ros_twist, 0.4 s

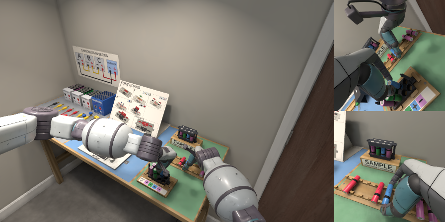R 822 -39 893, -2 45 -89, 100 2 -1, 39, tips 22 17 153, 22 98 155, 9 56 78. L 679 35 941, 6 25 -97, -98 18 -1, 5, tips 22 -39 153, 24 -72 155, 9 -56 79. Base. Camera 144 -287 1622, 75 44 -50, 52 -85 4

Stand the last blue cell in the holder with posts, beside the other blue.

right_twist: {linear: {x: -0.020, y: -0.034, z: 0.131}, angular: {x: 0.09, y: -0.15, z: 0.15}}
right_gripper: {position: 0.024}
right_thumb: {thumb_x: 0.000, thumb_y: 0.000, thumb_z: 0.000}
right_index: {index_x: 0.000, index_y: 0.000, index_z: 0.000}
right_middle: {middle_x: 0.000, middle_y: 0.000, middle_z: 0.000}
left_twist: {linear: {x: 0.000, y: 0.000, z: 0.000}, angular: {x: 0.00, y: 0.00, z: 0.00}}
left_gripper: {position: 0.007}
left_thumb: {thumb_x: -0.001, thumb_y: 0.022, thumb_z: 0.005}
left_index: {index_x: -0.003, index_y: -0.024, index_z: 0.006}
left_middle: {middle_x: 0.000, middle_y: 0.000, middle_z: 0.000}
cmd_vel: {linear: {x: 0.000, y: 0.000}, angular: {z: 0.000}}
